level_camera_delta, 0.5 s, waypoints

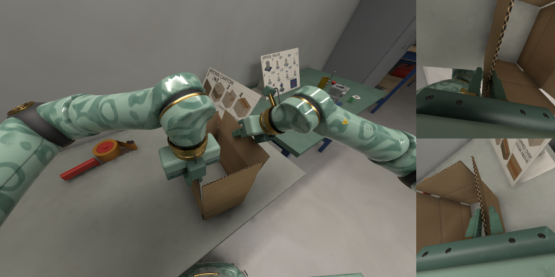R 101 319 333, -43 77 48, 88 25 40, 16. L -35 320 170, 0 100 0, 91 0 40, 17. Base. Head -3 46. Camera 571, 0 72 70, 100 0 0

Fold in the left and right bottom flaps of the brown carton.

R500502501500500500508 L499502501500500500506 B500500500
